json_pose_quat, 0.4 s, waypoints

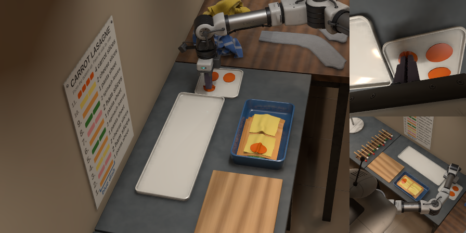R 824 -191 820, -2 1 -100, 7 -100 -2, 3. Base. Camera 404 1284 1980, 27 -72 -64, -96 -28 -9
{"arm": {"position": [0.824, -0.191, 0.820], "rotation": [0.007, -0.999, -0.035, 0.011], "gripper": 0.003}, "base": [0.000, 0.000, 0.000]}

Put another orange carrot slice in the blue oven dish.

{"arm": {"position": [0.809, -0.175, 0.872], "rotation": [0.005, -0.997, 0.070, 0.009]}}
